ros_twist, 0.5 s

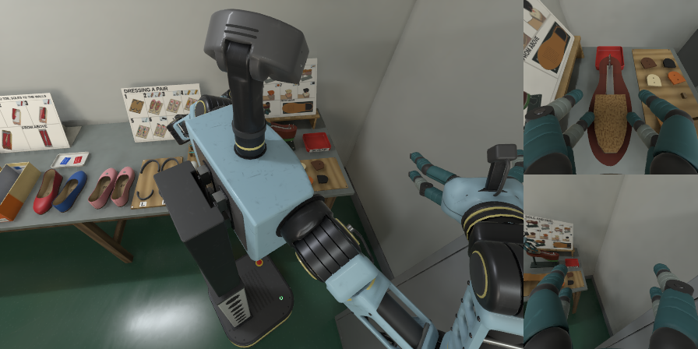R 297 -276 677, 80 53 -29, 60 -72 34, 112, tips 19 -66 131, 19 66 131, -19 66 131, -19 -66 131. L 419 502 195, 68 -34 -65, -45 -90 0, 74, tips 19 45 131, 19 -45 131, -19 -31 133, -19 31 133. Base. Camera -118 -312 975, 33 53 -78, 84 -54 0

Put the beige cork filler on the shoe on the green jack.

right_twist: {linear: {x: 0.000, y: 0.000, z: 0.000}, angular: {x: 0.00, y: 0.00, z: 0.00}}
right_gripper: {position: 0.112}
right_thumb: {thumb_x: 0.000, thumb_y: 0.000, thumb_z: 0.000}
right_index: {index_x: 0.000, index_y: 0.000, index_z: 0.000}
right_middle: {middle_x: 0.000, middle_y: 0.000, middle_z: 0.000}
right_ring: {ring_x: 0.000, ring_y: 0.000, ring_z: 0.000}
left_twist: {linear: {x: -0.004, y: 0.002, z: -0.010}, angular: {x: 0.00, y: 0.00, z: 0.00}}
left_gripper: {position: 0.074}
left_thumb: {thumb_x: 0.000, thumb_y: 0.000, thumb_z: 0.000}
left_index: {index_x: 0.000, index_y: 0.000, index_z: 0.000}
left_middle: {middle_x: 0.000, middle_y: 0.000, middle_z: 0.000}
left_ring: {ring_x: 0.000, ring_y: 0.000, ring_z: 0.000}
cmd_vel: {linear: {x: 0.000, y: 0.000}, angular: {z: 0.000}}
